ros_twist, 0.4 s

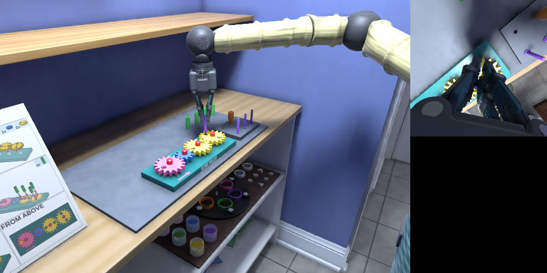R 790 -222 113, -5 -2 -100, -79 -62 5, 7. Base. Camera 215 474 491, 57 -69 -45, -77 -64 0

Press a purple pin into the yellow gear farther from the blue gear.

twist: {linear: {x: 0.000, y: 0.000, z: -0.022}, angular: {x: 0.00, y: 0.00, z: 0.00}}
gripper: {position: 0.000}
cmd_vel: {linear: {x: 0.000, y: 0.000}, angular: {z: 0.000}}
